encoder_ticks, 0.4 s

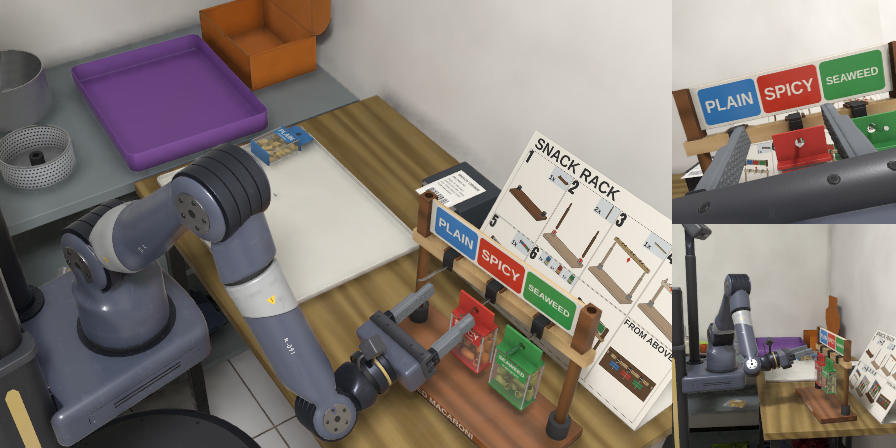R joints 81 53 94 -71 -95 -152, 341 -444 229, 96 -7 26, -10 -99 7, 72. Torso joints 451. Base. Camera -328 -943 1121, 50 55 -67, 74 -68 0
2971,2650,3116,1242,962,320,72,451,0,0,2048

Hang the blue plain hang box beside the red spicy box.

2887,2422,3232,1305,1170,341,72,451,0,0,2048
